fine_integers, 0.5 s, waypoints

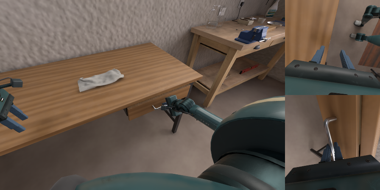R 502 -419 710, 72 -1 -69, 69 0 72, 12. L 546 223 913, -6 -15 -99, -100 0 6, 51. Base. Head -29 43. Camera 103 -40 1298, 64 -35 -68, -48 -88 0
50228,-41873,71045,17456,17356,7386,1167,54603,22297,91317,21177,-21119,886,5121,0,0,0,-4989,7507

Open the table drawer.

33326,-41575,70859,17477,17336,7381,0,54573,22305,91338,21182,-21129,865,5121,4,-3,-1,-4966,7509
